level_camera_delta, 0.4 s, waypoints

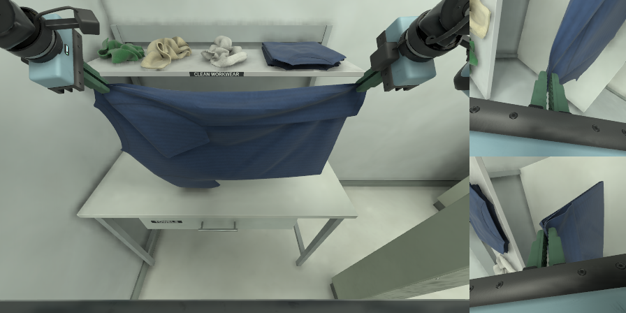R 304 148 408, 1 76 65, 4 65 -76, 5. L -305 145 394, -1 76 65, 14 65 -75, 5. Base. Head 0 43. Camera 1414, 0 68 73, 100 0 0

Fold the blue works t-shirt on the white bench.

R501461478505503502498 L498463485505506505495 B500500500
